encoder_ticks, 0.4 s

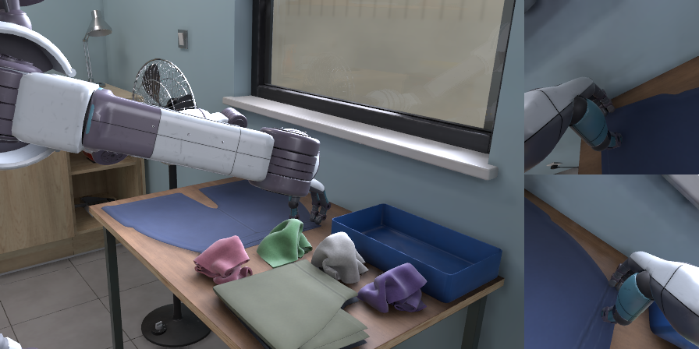R joints 102 28 -95 82 42 -60 71, 876 -45 22, -1 0 -100, 100 -1 0, 50, tips 21 23 153, 30 93 155, 6 93 154. L joints 79 25 -29 53 29 -60 16, 996 361 23, 0 -1 -100, -99 -13 0, 50, tips 22 -23 153, 30 -93 155, 6 -94 154. Torso joints 437. Base. Camera -62 -1091 619, 56 77 -31, 81 -59 2
3203,2361,973,2979,2526,1367,2851,50,21,23,153,30,93,155,6,93,154,2943,2329,1716,2656,2375,1364,2229,50,22,-23,153,30,-93,155,6,-94,154,437,0,0,2048

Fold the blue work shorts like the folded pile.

3200,2359,972,2974,2527,1370,2849,49,21,22,153,31,93,155,6,93,154,2944,2324,1715,2643,2374,1374,2226,50,22,-23,153,30,-93,155,6,-94,154,436,0,0,2048
